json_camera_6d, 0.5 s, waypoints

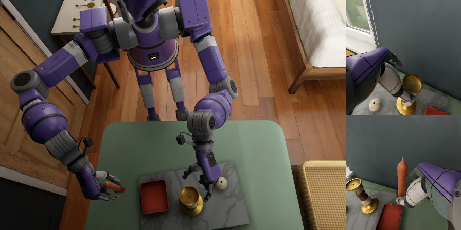R -185 242 746, 64 34 69, 4 88 -47, 12, tips 16 28 124, 16 65 125, 7 45 62, -11 43 56. L 76 237 749, -36 74 56, -67 -63 40, 57, tips 15 2 125, 15 -96 125, 6 -43 74, -10 -40 66. Base. Camera 1828, -9 -47 -88
{"right": {"position": [-0.185, 0.242, 0.746], "rotation": [0.764, -0.325, -0.557, 0.036, 0.884, -0.467], "gripper": 0.012, "thumb": [0.016, 0.028, 0.124], "index": [0.016, 0.065, 0.125], "middle": [0.007, 0.045, 0.062], "ring": [-0.011, 0.043, 0.056]}, "left": {"position": [0.076, 0.237, 0.749], "rotation": [-0.649, 0.231, -0.724, -0.669, -0.627, 0.399], "gripper": 0.057, "thumb": [0.015, 0.002, 0.125], "index": [0.015, -0.096, 0.125], "middle": [0.006, -0.043, 0.074], "ring": [-0.010, -0.040, 0.066]}, "base": [0.000, 0.000, 0.000]}

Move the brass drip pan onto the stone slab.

{"right": {"position": [-0.186, 0.242, 0.745], "rotation": [0.764, -0.325, -0.557, 0.036, 0.884, -0.467], "gripper": 0.000, "thumb": [0.018, 0.050, 0.117], "index": [0.019, 0.042, 0.117], "middle": [0.007, 0.045, 0.062], "ring": [-0.011, 0.043, 0.056]}, "left": {"position": [0.059, 0.272, 0.775], "rotation": [-0.654, 0.236, -0.719, -0.669, -0.625, 0.402], "gripper": 0.047, "thumb": [0.015, -0.003, 0.125], "index": [0.015, -0.089, 0.126], "middle": [0.007, -0.043, 0.073], "ring": [-0.010, -0.040, 0.066]}, "base": [0.000, 0.000, 0.000]}
